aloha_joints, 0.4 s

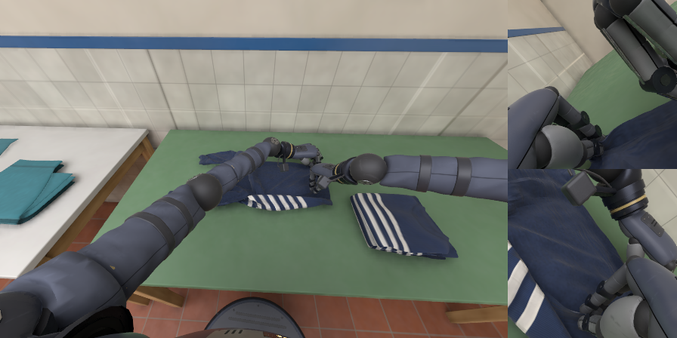R joints 105 50 -123 116 -122 40 -125, 523 -158 43, 0 0 -100, 88 47 0, 0, tips 15 39 126, 20 53 126, 7 52 127, -13 47 122, -27 49 109. L joints 64 -7 -60 31 118 -45 -79, 657 -185 23, 12 -53 -84, -17 82 -55, 0, tips 14 -45 125, 22 -51 126, 4 -53 127, -12 -47 122, -27 -49 109. Torso joints 609. Head 7 46. Camera 130 10 522, 69 8 -72, 12 -99 0
[1.124, -0.127, -1.051, 0.543, 2.052, -0.783, -1.379, 0.00, 0.014, -0.045, 0.125, 0.022, -0.051, 0.126, 0.004, -0.053, 0.127, -0.012, -0.047, 0.122, -0.027, -0.049, 0.109, 1.839, 0.871, -2.139, 2.023, -2.138, 0.702, -2.176, 0.00, 0.015, 0.039, 0.126, 0.020, 0.053, 0.126, 0.007, 0.052, 0.127, -0.013, 0.047, 0.122, -0.027, 0.049, 0.109, 0.609, 0.122, 0.798]

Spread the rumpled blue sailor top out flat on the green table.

[1.124, -0.128, -1.051, 0.542, 2.052, -0.783, -1.380, 0.00, 0.019, -0.078, 0.108, 0.019, -0.032, 0.117, 0.005, -0.041, 0.120, -0.012, -0.047, 0.122, -0.027, -0.048, 0.109, 1.867, 0.889, -2.135, 2.051, -2.108, 0.721, -2.191, 0.00, 0.019, 0.076, 0.107, 0.019, 0.032, 0.117, 0.005, 0.039, 0.120, -0.013, 0.047, 0.122, -0.027, 0.049, 0.109, 0.609, 0.122, 0.797]
